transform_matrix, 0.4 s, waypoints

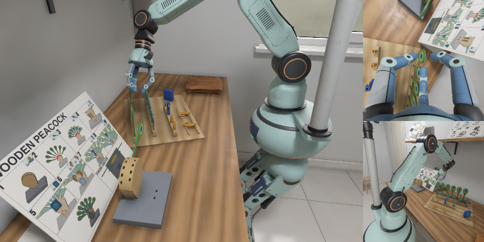R 561 134 246, 8 51 -86, 99 4 11, 32, tips 0 -24 147, 21 12 147, -21 12 147. Base. Camera 315 909 595, 8 -85 -52, -99 -10 2
matrix: -0.089 0.993 0.078 0.561 0.862 0.038 0.506 0.134 0.499 0.112 -0.859 0.246; gripper: 0.032; thumb: 0.000 -0.024 0.147; index: 0.021 0.012 0.147; middle: -0.021 0.012 0.147
base: 0.000 0.000 0.000

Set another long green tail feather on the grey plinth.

matrix: -0.211 0.970 0.118 0.625 0.971 0.194 0.138 0.001 0.111 0.143 -0.983 0.243; middle: -0.021 0.012 0.146
